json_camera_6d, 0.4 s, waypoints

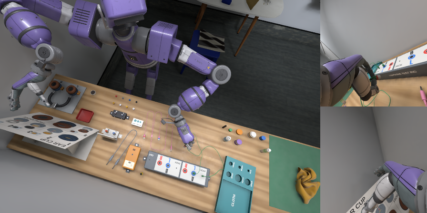R -516 -1 595, 4 96 29, -97 10 -22, 96, tips 15 -12 123, 21 106 124, 4 106 125, -13 107 122. L 157 224 850, 29 70 65, -34 -56 75, 2, tips 18 -34 106, 19 -57 108, 7 -45 65, -10 -42 57. Base. Camera 961, 5 -38 -92
{"right": {"position": [-0.516, -0.001, 0.595], "rotation": [0.244, 0.271, -0.931, -0.969, 0.104, -0.224], "gripper": 0.096, "thumb": [0.015, -0.012, 0.123], "index": [0.021, 0.106, 0.124], "middle": [0.004, 0.106, 0.125], "ring": [-0.013, 0.107, 0.122]}, "left": {"position": [0.157, 0.224, 0.850], "rotation": [-0.893, 0.444, -0.075, -0.343, -0.562, 0.752], "gripper": 0.002, "thumb": [0.018, -0.034, 0.106], "index": [0.019, -0.057, 0.108], "middle": [0.007, -0.045, 0.065], "ring": [-0.010, -0.042, 0.057]}, "base": [0.000, 0.000, 0.000]}

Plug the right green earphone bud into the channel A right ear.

{"right": {"position": [-0.516, -0.001, 0.595], "rotation": [0.244, 0.271, -0.931, -0.969, 0.104, -0.224], "gripper": 0.096, "thumb": [0.015, -0.012, 0.123], "index": [0.021, 0.106, 0.124], "middle": [0.004, 0.106, 0.125], "ring": [-0.013, 0.107, 0.122]}, "left": {"position": [0.157, 0.254, 0.825], "rotation": [-0.914, 0.342, 0.217, -0.041, -0.611, 0.791], "gripper": 0.000, "thumb": [0.019, -0.037, 0.105], "index": [0.020, -0.053, 0.106], "middle": [0.007, -0.045, 0.064], "ring": [-0.010, -0.043, 0.056]}, "base": [0.000, 0.000, 0.000]}
